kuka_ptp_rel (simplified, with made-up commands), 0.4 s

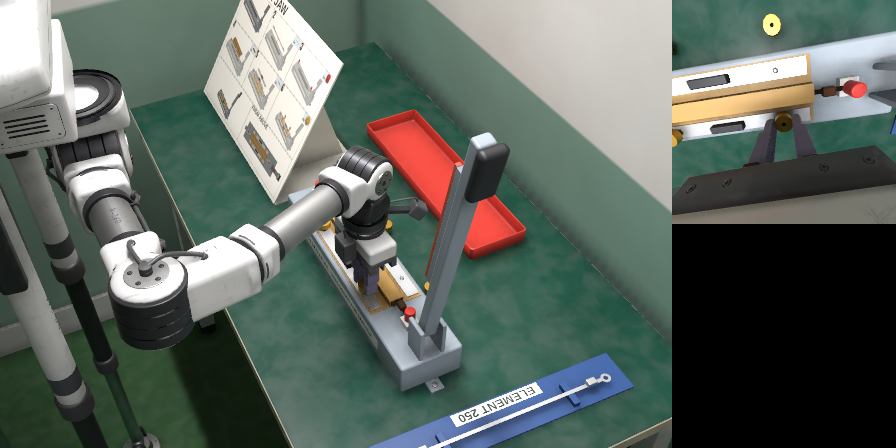R joints 86 96 -92 122 -86 85 -158, 612 -177 90, 0 0 -100, 23 -97 0, 23. Torso joints 576. Base. Camera 359 -1028 1055, 17 71 -69, 96 -27 -3

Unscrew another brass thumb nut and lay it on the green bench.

PTP_REL {A1 0.12, A2 -0.15, A3 0.12, A4 0.03, A5 -0.01, A6 -0.06, A7 -5.73}
GRIP(38.1)
